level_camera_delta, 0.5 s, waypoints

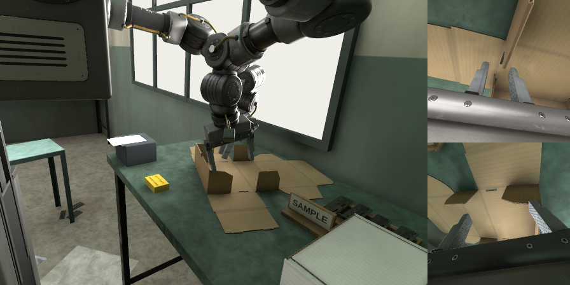R 68 270 635, 22 95 22, -93 27 -23, 99. L 57 336 859, -30 95 -7, 24 0 -97, 34. Base. Camera 372, 2 33 95, 100 -6 0

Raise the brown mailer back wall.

R501506501500500498501 L578489517510501460500 B500500500
